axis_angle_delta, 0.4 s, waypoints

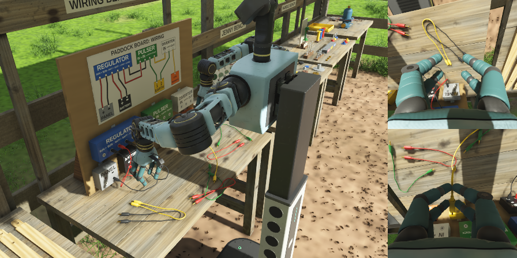R 379 -136 269, 2 0 -100, 14 99 0, 0, tips 19 -8 129, 19 8 129, -19 11 130, -19 -12 131. L 296 401 236, 7 -1 -100, 17 99 0, 35, tips 19 26 131, 19 -26 131, -19 -26 131, -19 26 131. Base. Camera -411 1101 992, 50 -71 -49, -82 -57 -2

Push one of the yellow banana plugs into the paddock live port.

right position: 5.5 -10.6 -12.0; rotation: -0.01 -0.27 0.96 5.4; thumb: 0.0 1.5 -0.8; index: 0.0 -2.2 -1.3; middle: 0.0 -2.7 -1.4; ring: 0.0 2.7 -1.5
left position: 0.0 0.0 0.0; rotation: 0.95 -0.30 0.00 0.1; gripper: 3.6; thumb: 0.0 0.0 0.0; index: 0.0 0.0 0.0; middle: 0.0 0.0 0.0; ring: 0.0 0.0 0.0
base: 0.0 0.0 0.0
